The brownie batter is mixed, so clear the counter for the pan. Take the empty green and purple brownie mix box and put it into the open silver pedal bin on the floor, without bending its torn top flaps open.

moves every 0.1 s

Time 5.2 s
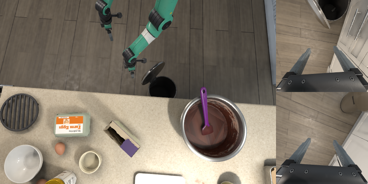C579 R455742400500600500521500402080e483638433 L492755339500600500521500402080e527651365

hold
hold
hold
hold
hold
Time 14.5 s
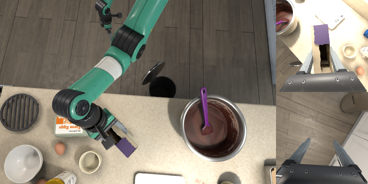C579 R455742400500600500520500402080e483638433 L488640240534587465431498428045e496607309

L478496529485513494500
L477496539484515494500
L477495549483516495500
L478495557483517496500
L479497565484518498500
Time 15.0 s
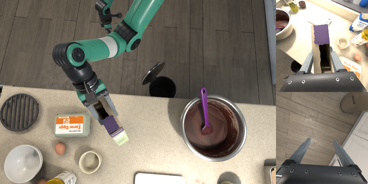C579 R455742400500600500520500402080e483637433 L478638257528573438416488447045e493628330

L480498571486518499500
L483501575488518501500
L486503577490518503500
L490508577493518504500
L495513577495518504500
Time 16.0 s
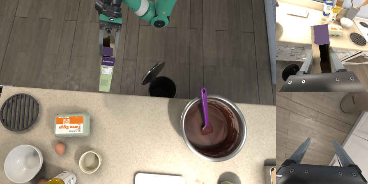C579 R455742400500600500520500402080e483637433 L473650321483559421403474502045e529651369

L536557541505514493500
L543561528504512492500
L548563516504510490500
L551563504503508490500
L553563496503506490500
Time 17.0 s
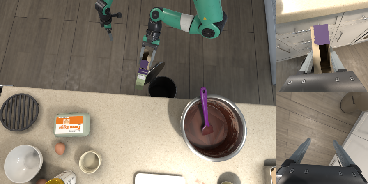C579 R455742400500600500520500402080e483638433 L514702328481571432403496524045e576634347

L558557490509502493500
L557558491511502494500
L557559492512503494500
L554560492513504494500
L551561493515505494500
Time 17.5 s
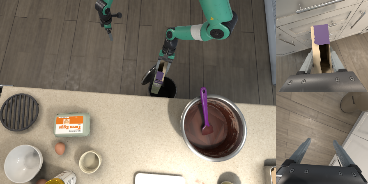C579 R455742400500600500520500402080e483638433 L539728324485582445404500527045e580628342

L545560495516506493500
L538557495517506493500
L528549497516505493500
L520540499514503493500
L512529500511502494500
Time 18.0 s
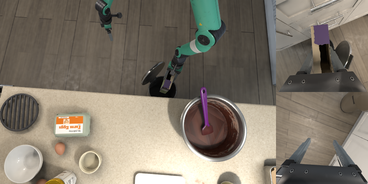C579 R455742400500600500520500402080e483638433 L554752323488593466406501535045e570634337

L507520501508502495500
L503511500
L501505501
hold
hold
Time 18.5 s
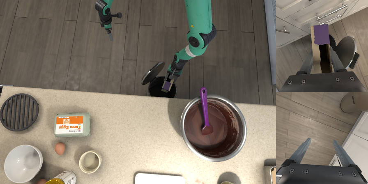C579 R455742400500600500520500402080e483638433 L556757323492596473407502537045e564637337

L500500500
hold
R500503500e500503500 L500503500
R500507500e500507500 L500507500e500507499
R500513500e500514500 L500513500e500513499
R500519500e500520500 L500519500e500519499
R500525500e496519495 L500525500e499525501
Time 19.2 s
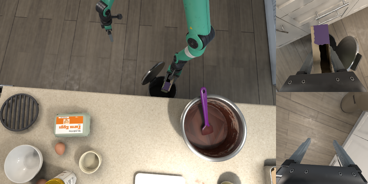C579 R455746400500600500520500402080e483641433 L556761323492596473407502537045e564641337

R500531500e488512487 L500530500e495530504
R499532499e489514487 L500532500e495531505
R499531499e493520492 L500531499e496531503
R500530499e499526499 L501530500e498530502
R500529499e500528500 L501528500e499528500
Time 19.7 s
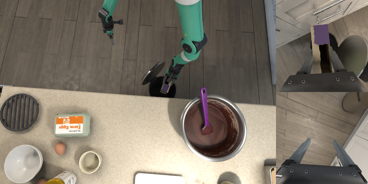C579 R456759400500600500520500402080e480650429 L556774323492596473407502537045e563654338

R499528499e500528500 L500528500e500527500
R499528500e500528501 L500527500e500527499
R499530500e500528500 L500529500e499529501
R500530500e500528500 L500529500e499528501
R500529499e500528500 L500528500e499528500
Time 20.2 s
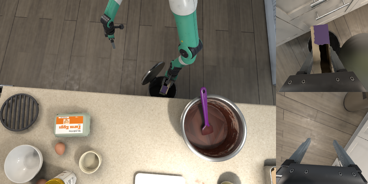C579 R455770400500600500520500402080e480662429 L556786323492596473407502537045e563666339

R499528499e501528500 L500527500e501527499
R499528499e500528500 L500528500e500527499
R500529500e500528500 L500528500e499528500
R500529500e501528500 L500528500e500528500
R500529499e501528501 L500528500e500528500
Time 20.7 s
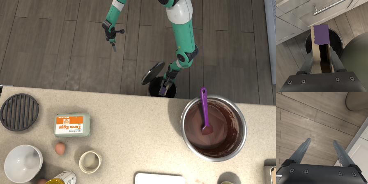C579 R455784400500600500520500402080e480675429 L556799323492596473407502537045e563679338

R500529499e501528501 L501528500e499528500
R500528500e501528501 L500528500e500528500
R499526500e504532504 L500525500e502525497
R499521500e512541514 L500521500e505521494
R500515500e512533513 L501515499e504515495
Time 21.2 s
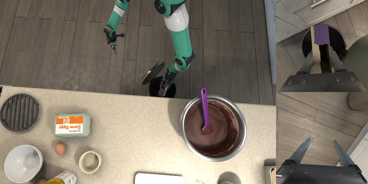C579 R455795400500600500520500402080e482688431 L556811323492596473407502537045e564690338

R501509500e507519508 L501508500e502508497
hold
L499501500
hold
hold
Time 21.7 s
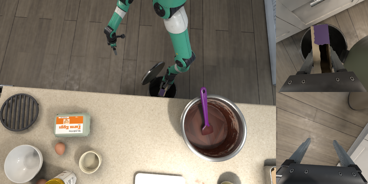C579 R455798400500600500520500402080e483693433 L556813323492596473407502537045e564692337

hold
R500500500
R500502500e501502501 L500502500
R500506500e501506501 L500506500e500505499
R500512501e500512500 L500512500e500511499
R500518500e500518500 L500518500e500517499
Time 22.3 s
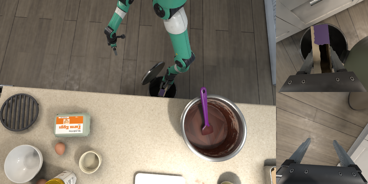C579 R455799400500600500520500402080e483695433 L556814323492596473407502537045e564694337

R500523500e499522499 L500523500e499523500
R500529500e491515490 L500529500e497528503
R500532500e488513487 L500532500e495531505
R499531500e491516490 L500532500e496531504
R499530499e497523496 L500530500e497530502
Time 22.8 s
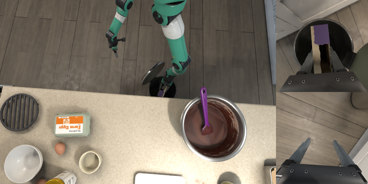C579 R455811400500600500520500402080e480702429 L556827323492596473407502537045e563706338

R500529499e500527500 L501528500e499528500
R500530499e500528500 L500529500e498529501
R500529499e500528500 L500529500e499528500
R500529500e500528500 L500529500e499528500
R500528500e500528500 L500528500e500527499
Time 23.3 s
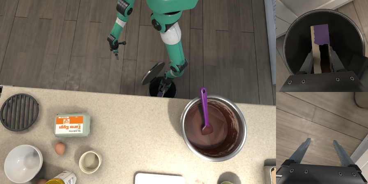C579 R455824400500600500520500402080e480715429 L556840323492596473407502537045e563719338

R499530499e500528501 L500529500e499528501
R499529499e500528501 L500528500e499528500
R499529500e501528501 L500527500e500527499
R500528500e501528501 L500527500e500527499
R500530500e500528500 L500529500e499529501
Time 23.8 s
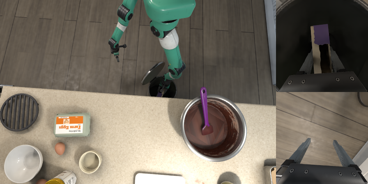C579 R455836400500600500520500402080e480727429 L556852323492596473407502537045e563731338

R500529499e500528500 L500529500e499528500
R500529500e500528500 L500529500e499528501
R499529499e500528500 L500528500e500528500
R500527499e502530502 L500526500e502526498
R500523499e512541514 L500522500e505522494
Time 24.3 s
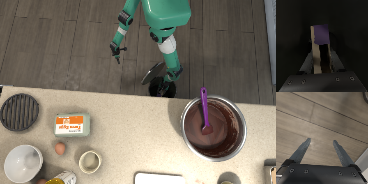C579 R455849400500600500520500402080e480740429 L556864323492596473407502537045e563744338

R500516500e513536514 L500516500e505516494
R501510501e509523510 L501509499e503509496
hold
hold
hold
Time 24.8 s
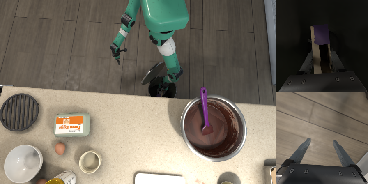C579 R455853400500600500520500402080e484749433 L556868323492596473407502537045e564748337

hold
hold
L500502501
L500504500
L500505501
L500506500
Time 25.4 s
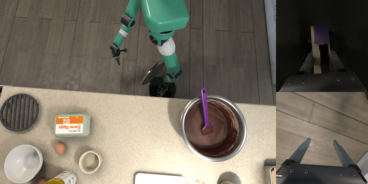C579 R455853400500600500520500402080e483749433 L556869323492596473407502537045e563749338

L500506500
L500506500
L500506500
L500500500
hold
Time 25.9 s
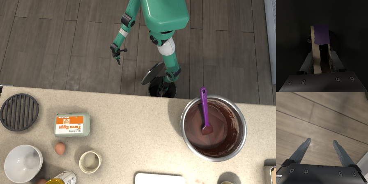C579 R456853400500600500520500402080e483749433 L556871323491596473407502537045e562750340

hold
hold
hold
hold
L500500500500500500531
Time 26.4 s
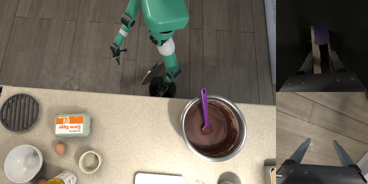C579 R455853400500600500520500402080e483749433 L556871323492596473407502537045e562750339

hold
hold
hold
hold
hold
L500499500
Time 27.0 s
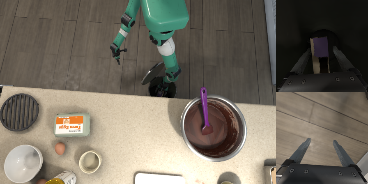C579 R455853400500600500520500402080e483749433 L556871323492596473407502537076e562750339

L499492500498500502500
L499483499496500503500
L499470498492500505500
L500458497489501506500
L498450496485501508500
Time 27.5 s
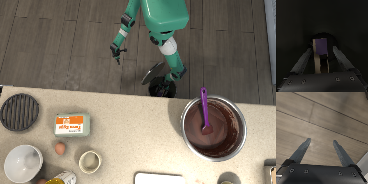C579 R455853400500600500520500402080e483749433 L556862322488593466407501537076e572744338

L498446495482501509500
L497446494480501510500
L498448493480501510500
L499451494480501511500
L499452495480501511500
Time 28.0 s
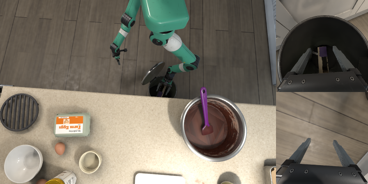C579 R455853400500600500520500402080e483749433 L555839320476578442408500538076e589733351

L498454496480501510500
L496455497480501509500
L493460497483500508500
L492466497485500507500
L493478498490500505500
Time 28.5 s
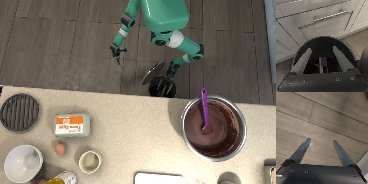C579 R455853400500600500520500402080e483749433 L554821318468557424408499539076e595729366

L496489499
hold
hold
hold
hold
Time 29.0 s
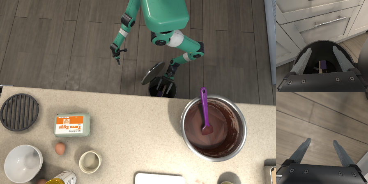C579 R455853400500600500520500402080e483749433 L553818318467552422408499539076e595729368

hold
hold
hold
hold
hold
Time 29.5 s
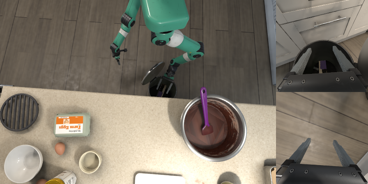C579 R455853400500600500520500402080e483749433 L553818318467552422408499539076e595729368

done
